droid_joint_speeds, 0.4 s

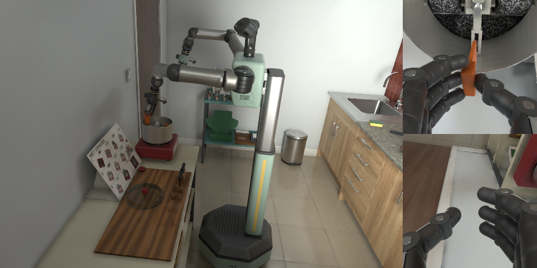R joints 140 62 -130 103 -75 17 22, 554 -395 466, 27 9 -96, -28 96 1, 19, tips 0 -19 145, 23 17 147, 0 18 147, -23 17 146. L joints 95 7 -103 70 -70 -5 63, 664 1 285, 28 -4 -96, 1 100 -4, 8, tips 0 12 144, 23 -11 146, 0 -13 147, -23 -11 146. Torso joints 876. Base. Camera 55 1762 1016, 13 -90 -43, -99 -16 5

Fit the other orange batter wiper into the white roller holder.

[0.00, 0.01, 0.00, 0.00, 0.00, 0.00, -0.01, 0.85, 0.000, 0.000, 0.000, 0.000, 0.000, 0.000, 0.000, 0.000, 0.000, 0.000, 0.000, 0.000, -0.10, 0.17, 0.02, 0.09, 0.20, 0.04, -0.21, 1.00, 0.000, 0.000, 0.000, 0.000, -0.005, 0.003, 0.000, 0.000, 0.000, 0.000, 0.000, 0.000, 0.000, 0.000, 0.000, 0.000]
